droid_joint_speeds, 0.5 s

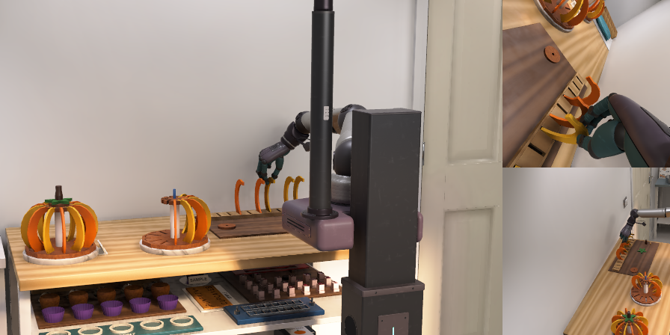R joints 27 79 58 32 -17 68 -106, 777 -42 131, 34 -1 -94, 2 100 0, 3, tips 15 37 124, 24 54 125, 7 55 125, -10 40 62, -21 39 56. Torso joints 771. Base. Camera -1805 968 637, 93 -34 -17, -34 -94 0

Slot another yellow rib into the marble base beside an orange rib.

[0.28, -0.40, 0.08, 0.55, 0.06, -0.07, 0.19, 1.00, 0.000, 0.000, 0.000, 0.000, 0.000, 0.000, 0.000, 0.000, 0.000, 0.000, 0.000, 0.000, 0.000, 0.000, 0.000, 0.000, 0.000, 0.000, 0.000]
